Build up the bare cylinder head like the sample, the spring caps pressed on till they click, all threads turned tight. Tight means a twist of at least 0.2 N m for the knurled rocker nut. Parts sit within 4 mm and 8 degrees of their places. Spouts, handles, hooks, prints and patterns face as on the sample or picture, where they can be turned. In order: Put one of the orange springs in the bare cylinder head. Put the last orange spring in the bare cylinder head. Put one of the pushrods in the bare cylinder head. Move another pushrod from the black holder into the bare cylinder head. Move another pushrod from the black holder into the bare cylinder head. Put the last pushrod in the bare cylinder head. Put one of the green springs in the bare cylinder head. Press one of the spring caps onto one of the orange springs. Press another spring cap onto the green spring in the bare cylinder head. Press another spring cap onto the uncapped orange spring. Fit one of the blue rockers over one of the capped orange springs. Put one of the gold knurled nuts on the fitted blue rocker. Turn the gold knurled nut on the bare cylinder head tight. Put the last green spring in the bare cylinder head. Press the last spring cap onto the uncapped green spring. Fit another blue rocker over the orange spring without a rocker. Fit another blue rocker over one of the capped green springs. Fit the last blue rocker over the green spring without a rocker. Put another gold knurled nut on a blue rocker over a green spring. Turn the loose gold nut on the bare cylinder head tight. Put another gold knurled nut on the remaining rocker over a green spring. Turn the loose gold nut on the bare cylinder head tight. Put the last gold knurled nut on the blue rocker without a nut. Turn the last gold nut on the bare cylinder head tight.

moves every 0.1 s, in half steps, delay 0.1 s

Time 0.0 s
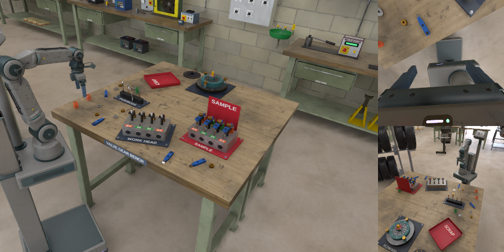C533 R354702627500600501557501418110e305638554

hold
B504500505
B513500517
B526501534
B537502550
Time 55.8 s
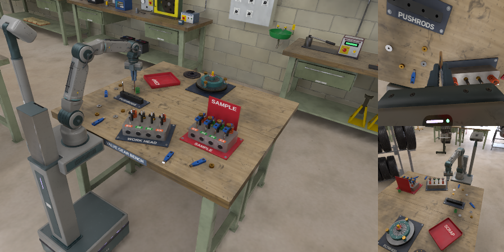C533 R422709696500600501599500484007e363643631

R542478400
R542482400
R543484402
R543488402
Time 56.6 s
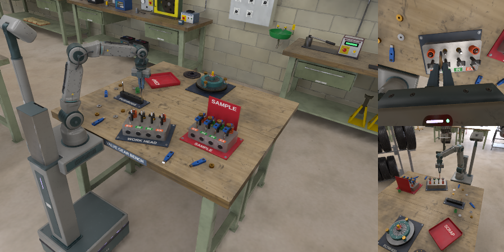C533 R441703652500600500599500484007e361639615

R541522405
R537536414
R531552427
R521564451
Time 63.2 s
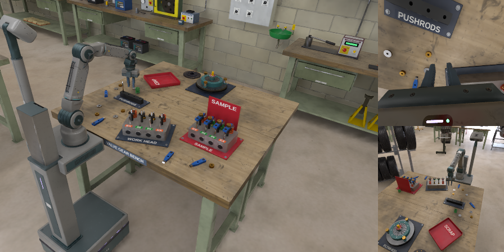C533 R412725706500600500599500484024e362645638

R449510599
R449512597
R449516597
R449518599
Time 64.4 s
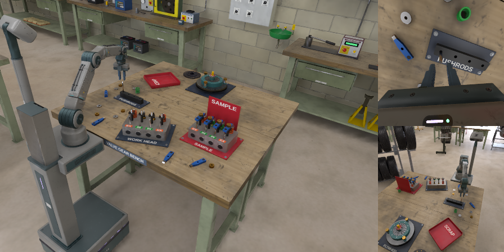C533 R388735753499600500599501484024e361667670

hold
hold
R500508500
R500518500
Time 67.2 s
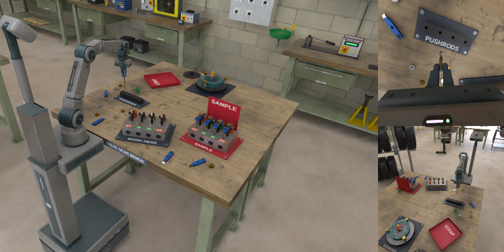C533 R397718728500600500599500484007e359651651

R537468404
R537472404
R537474405
R537474405
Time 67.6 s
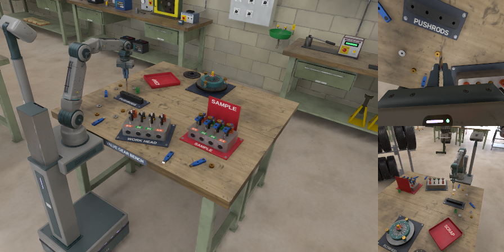C533 R406711707500600500599500484007e358643635

R537476404
R537480404
R537482404500500502500
R537484404
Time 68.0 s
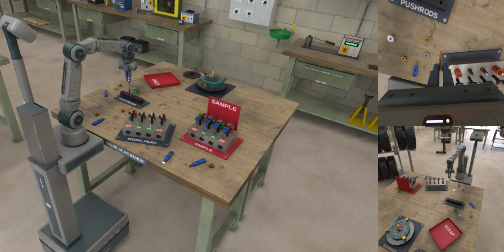C533 R414706686500600500599500484007e356639622

R536486402
R536488402
R538492401
R539496403
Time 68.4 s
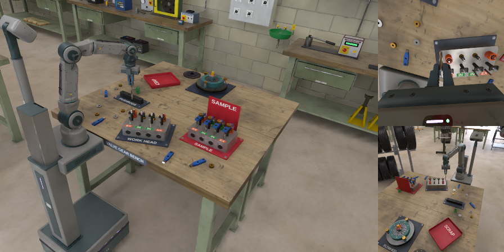C533 R422704664500600501599500484007e353637612

R537502404
R536508402
R537518404
R536526410
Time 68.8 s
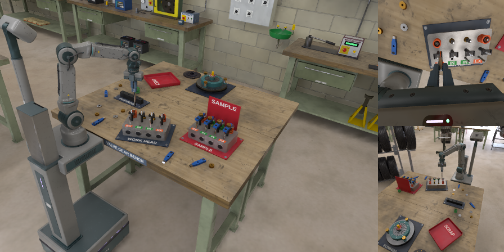C533 R431705642500600500599500484007e351636606

R529540425
R520550445
R511560470
R506560487
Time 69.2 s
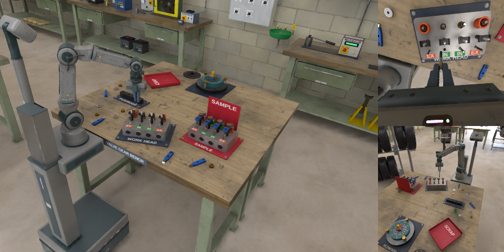C533 R436714628500600500599500484007e353636606

R501548496
R500530498
R500512500
hold
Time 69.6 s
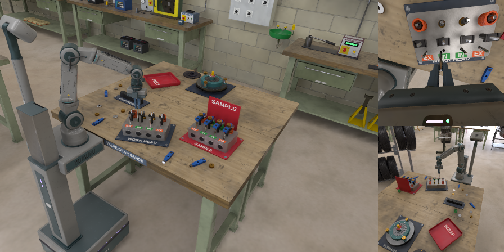C533 R437724627500600500599500484007e356637608

hold
hold
R508508499
R513516495
R513520495
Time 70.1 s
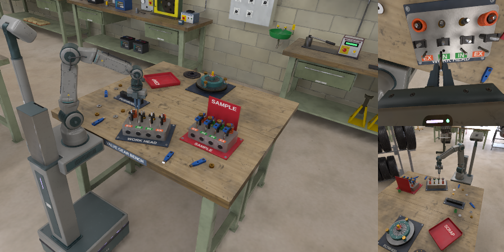C533 R437724627500600500599500484007e356637608

R509518496
R504516499
R500514500
R500508500
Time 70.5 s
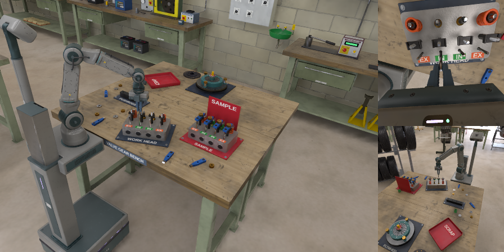C533 R440728626500600500599500484007e359638610

hold
hold
hold
R500512500
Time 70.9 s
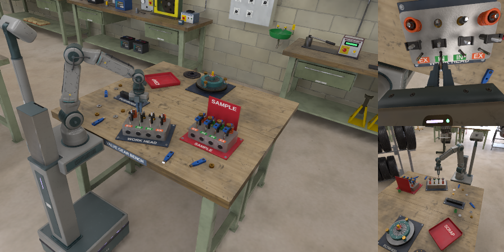C533 R440729626500600500599500484007e360638611

R500526500
R500536500
R498540500
R498542500
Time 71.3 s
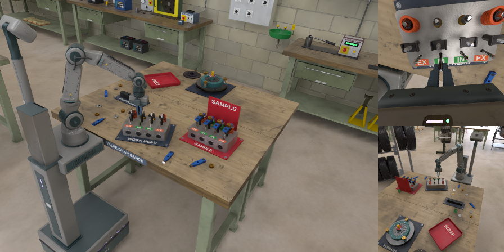C533 R440735626500600500599500484007e361638612

R500542500
R500534500
R500524500
R500516500
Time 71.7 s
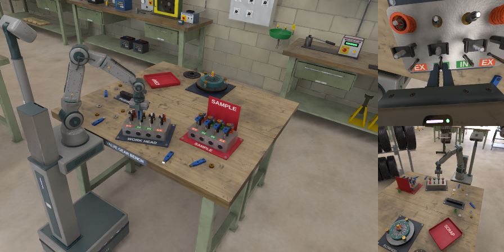C533 R440744626500600500599500484007e365639615

R500512500
hold
hold
R500500500
hold
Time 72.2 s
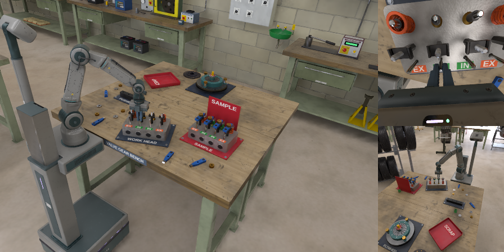C533 R440745626500600500599500484007e366640615

hold
hold
R500500500500500500514
hold
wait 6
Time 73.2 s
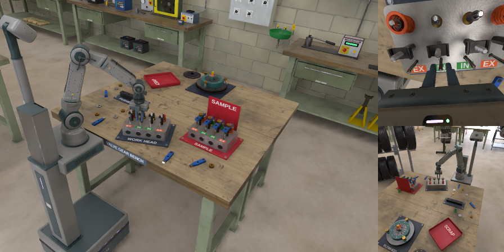C533 R440745626500600500599500484021e366640615

R500494500
R500476500
R500458500
R500442500
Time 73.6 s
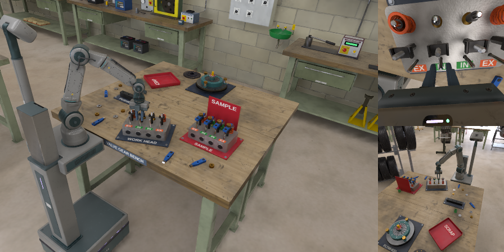C533 R440742626500600500599500484021e364639614

R498440509
R495448529
R490460557502502500527
R485470584502504500500
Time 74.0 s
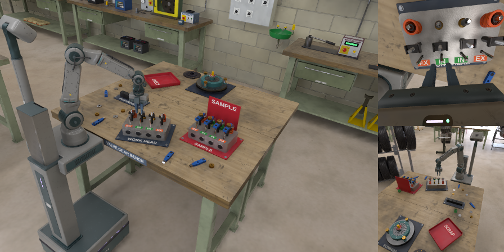C533 R439731629500600500599500484021e360638611

R482480601502504500500
R482490607504504501500
R482498609506504499500
R482502609506504499500
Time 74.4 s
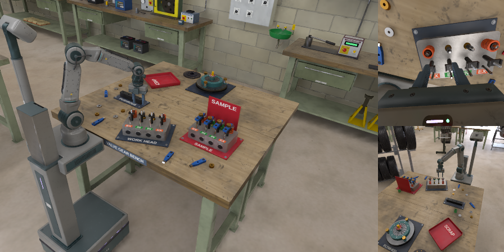C533 R435726650500600502598500481048e359638615

R480504610506504499500
R480506612508504499500
R482510609508504499500
R482512607508504499500
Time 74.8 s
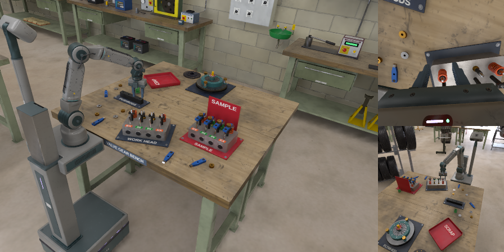C533 R431727674502600507597500478048e361640623

R482512609510506498500
R482514609509506496500
R480516610507504497500
R480518610508504499500
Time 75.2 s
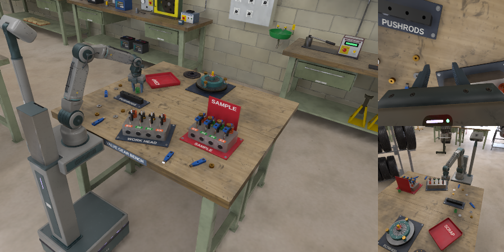C533 R427730698503599512597500474048e364644633

R482518607508504499500
R484518607507504497500
R482520607507504497500
R482524607507504497500
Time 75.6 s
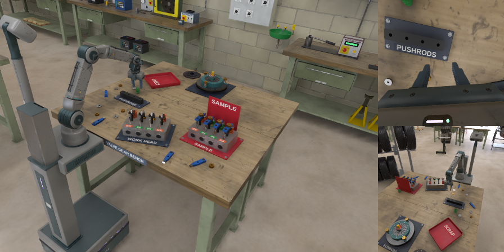C533 R422733722505598517596500471048e366650646

R484526607508504499500
R482528607506504499500
R481530605506504497500
R481532603506504497500
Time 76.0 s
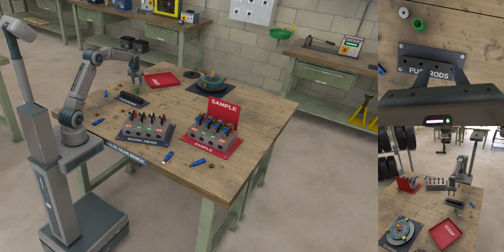C533 R418739745507597521595500468048e368661661

R483534603504504499500
R486540600504504499500
R486546590502504500500
R487546570
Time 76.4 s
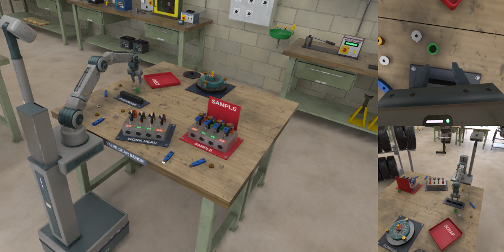C533 R414747768509597523594500465048e369678677

R492544544502502500500
R498536521
R501524506
R500512500
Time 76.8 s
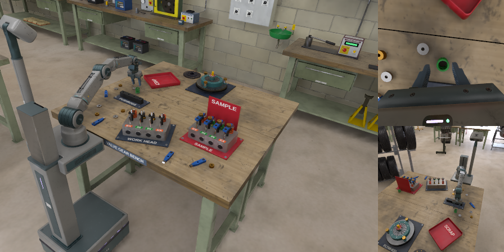C533 R412756779509597523593500463048e371693685

hold
hold
hold
R504510497
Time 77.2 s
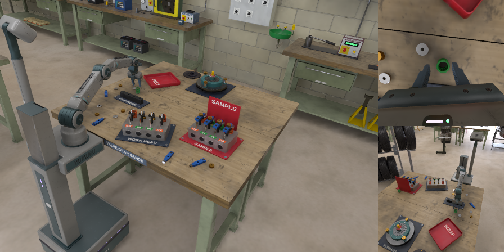C533 R412758779509597524593500463048e371693685

R505522493
R505530493
R502532498
R500530500
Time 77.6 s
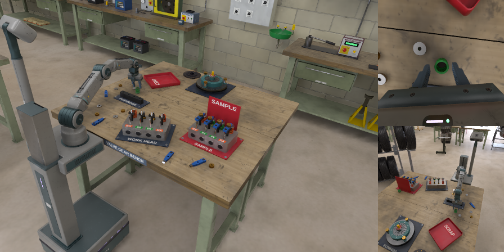C533 R412762778509597524593500463048e371693685

R500522500
R500510498
hold
hold
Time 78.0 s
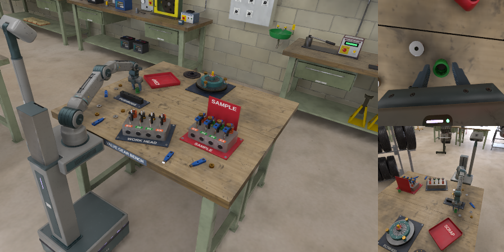C533 R412767778509597524593500463048e371694685

hold
R502500500500500500474
hold
hold
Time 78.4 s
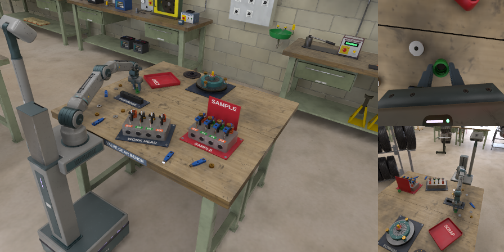C533 R412767778509597524593500463034e371694685

hold
R500490500
R500472498
R503452485
R509440464500498500500e489442474
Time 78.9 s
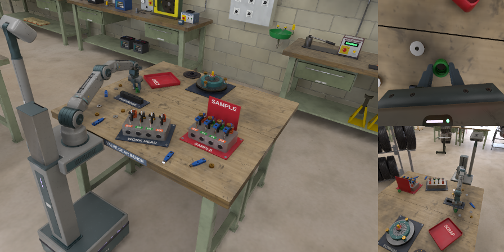C533 R412764778509597524593500463034e371693685

R515438438500496500500
R517442417500496500500
R521448405500496500500
R524454400498496500500
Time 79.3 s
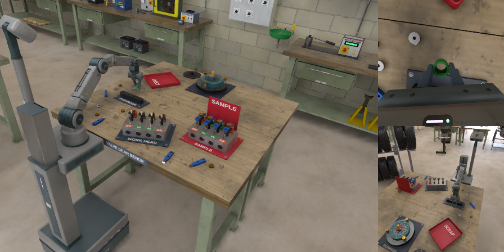C533 R415752765509597525594500465034e369677676

R524460398498494500500
R523464396498494500500
R523466396500494500500
R523468396500496500500
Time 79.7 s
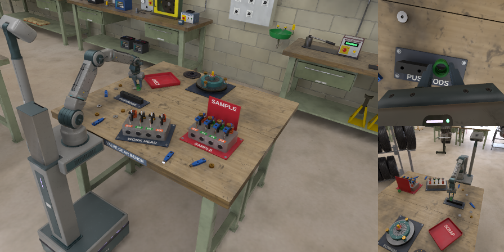C533 R421743743508597525595500469034e369660659

R523470396498496500500
R525472394498494500500
R525476394498494502500
R525476394498496502500
